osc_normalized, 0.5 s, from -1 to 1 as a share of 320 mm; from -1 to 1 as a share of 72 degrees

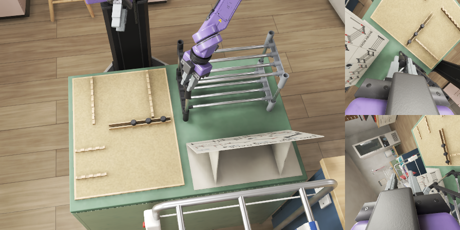R 413 -64 413, 86 -30 -42, -34 29 -90, 32. L 598 133 266, 13 -28 -95, -91 -41 0, 22. Base. Camera 1274 -91 1357, -46 12 -88, 23 97 1

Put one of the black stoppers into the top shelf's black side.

[0.000, 0.000, 0.000, 0.000, 0.000, 0.000, 0.31, 0.000, 0.000, -0.003, 0.000, 0.000, 0.000, 0.20, 0.000, 0.000, 0.000]
